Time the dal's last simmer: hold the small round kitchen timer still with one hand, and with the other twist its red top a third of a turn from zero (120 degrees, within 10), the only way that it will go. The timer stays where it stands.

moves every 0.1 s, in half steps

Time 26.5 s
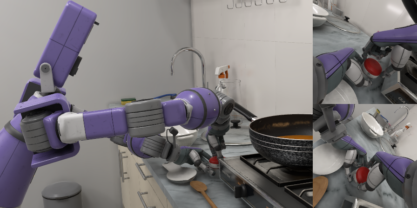C510 R544610587513599491495509599036t514512624i513582625m506544568r490540560e490555518 L541618588574552458455492411035t515487624i515418626m506457566r490460558e463599653

R504498500501584510500t501519497i504480497m500500497r500501497 Lt502485498i501514498m500500497
R504500500503590510500t501513499i502485499m500500497 L500500500500500500500t501489499i500510499m500499498
R504500498503592508500t502511499i501488499m500500497r500501498 Lt501490499i500508499m500499498r500499499
R502500498505590509500t503513499i501486499m500501498r500501498e490460501 Lt501485499i500513499m500498499r500498499
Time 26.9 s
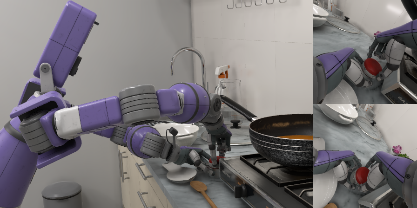C510 R544609587499599489554510583037t513511624i516582625m506544564r490541557e487546515 L541618588574552457455492411036t515488624i515418625m506456563r490458556e463599653

R502500498507590509500t504520498i502480497r500501499e494478501 Lt502476497i502521497m500499500r500499500
R502500498509590509500t505531494i502470493r500501500e498492502 Lt503469494i503529494
R502500498509590507500t506538491i503463490r500501500e503502506 Lt503468493
R500500498510590505500i503463490e505500513
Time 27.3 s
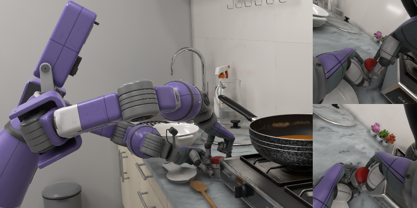C510 R544609587490600499593509536036t513512624i515582625m506545563r490543556e486544515 L541618588574552457455492411035t515487624i515419625m506455563r490457556e463599653

R500500498510584503500t506535492i504465491e507506515 Lt503470494m500500499r500499499
R498500496508578501500t505533493i503467492e508510517 Lt504472495i502526495
R498500498508564501500t505529495i503471494 Lt504474496i502524496
R498500498506552501500t504525496i502474496e508506519 Lt503477497i501521497
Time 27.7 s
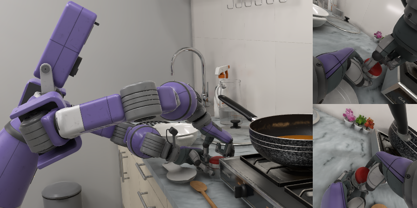C510 R544609587492599510599509486037t514512624i515582625m506545563r490543556e488545519 L541618588574552458455492411036t515488624i516419625m506455562r490457555e463600653

R498500498504532500500t504521497i503478497m500500499 Lt503480497i501518497
Rt503519498i501480498 Lt503481498i501516498
R500500500i501480497
Rt503523497i501475496 Lt503479497i501519497
